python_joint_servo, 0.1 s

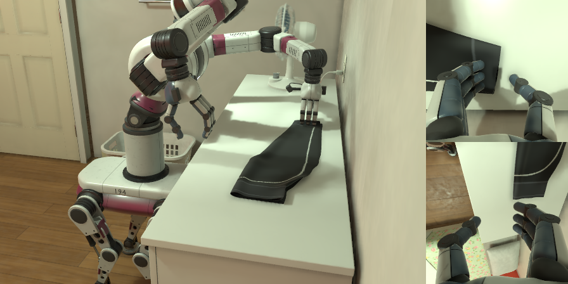R joints 161 -11 -91 127 62 -78 -113, 388 -504 976, 24 0 -97, 97 -1 24, 59, tips 0 -40 145, 23 38 147, 0 38 147, -23 38 147. L joints 124 22 82 82 -84 -87 -33, 684 95 824, 0 3 -100, 3 100 3, 45, tips 0 32 145, 23 -31 147, 0 -31 147, -23 -31 147. Torso joints 68. Camera 682 -1517 1400, -21 89 -40, 97 23 0
right.servo_j([2.808, -0.190, -1.580, 2.216, 1.091, -1.359, -1.971])
right.gripper.move(0.059)
right.move_thumb(0.000, -0.040, 0.145)
right.move_index(0.023, 0.038, 0.147)
right.move_middle(0.000, 0.038, 0.147)
right.move_ring(-0.023, 0.038, 0.147)
left.servo_j([2.164, 0.390, 1.438, 1.426, -1.465, -1.521, -0.572])
left.gripper.move(0.045)
left.move_thumb(0.000, 0.032, 0.145)
left.move_index(0.023, -0.031, 0.147)
left.move_middle(0.000, -0.031, 0.147)
left.move_ring(-0.023, -0.031, 0.147)
torso.move(0.068)

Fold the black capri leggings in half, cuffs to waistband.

right.servo_j([2.771, -0.189, -1.550, 2.221, 1.117, -1.338, -1.967])
right.gripper.move(0.060)
left.servo_j([2.121, 0.377, 1.420, 1.397, -1.477, -1.507, -0.589])
left.gripper.move(0.044)
left.move_index(0.023, -0.030, 0.147)
left.move_middle(0.000, -0.030, 0.147)
left.move_ring(-0.023, -0.030, 0.147)
torso.move(0.076)
